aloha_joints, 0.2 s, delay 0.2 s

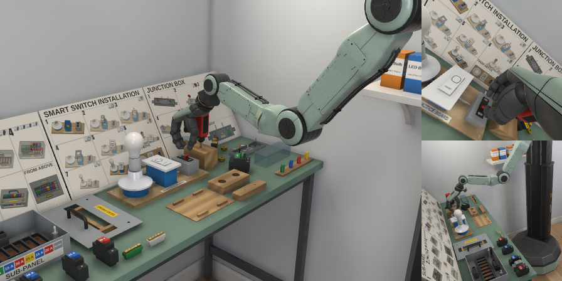R joints 40 31 73 5 -67 -9, 637 -422 917, 0 0 -100, 85 -53 -1, 23, tips 20 36 147, 30 78 149, 8 78 149, -13 48 79. Torso joints 721. Base. Camera 292 1089 1518, 16 -92 -35, -98 -17 2
[0.701, 0.533, 1.271, 0.093, -1.170, -0.150, 0.20, 0.020, 0.036, 0.147, 0.030, 0.078, 0.149, 0.008, 0.078, 0.149, -0.013, 0.048, 0.079, 0.721, 0.000, 0.000, 0.000]

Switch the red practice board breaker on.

[0.706, 0.523, 1.192, 0.106, -1.076, -0.175, 0.27, 0.020, 0.031, 0.149, 0.030, 0.081, 0.150, 0.008, 0.081, 0.150, -0.013, 0.048, 0.080, 0.721, 0.000, 0.000, 0.000]
